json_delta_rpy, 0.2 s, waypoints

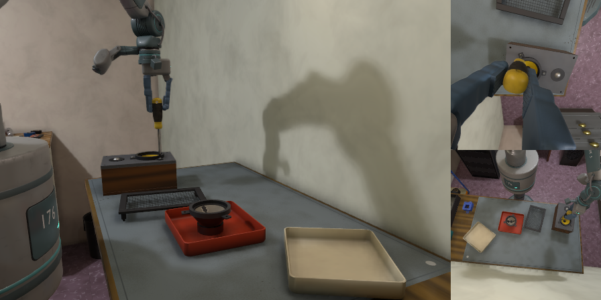R 348 481 1058, 0 -1 -100, -100 4 0, 28. Base. Camera 365 -644 1140, 18 96 -19, 98 -19 -2

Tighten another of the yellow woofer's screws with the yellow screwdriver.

{"arm": {"position": {"x": -0.3, "y": 4.3, "z": -9.5}, "rotation": {"roll": 0.5, "pitch": 0.1, "yaw": -25.0}, "grip": 0.00}, "base": {"forward": 0.0, "left": 0.2, "turn_left": 0.0}}
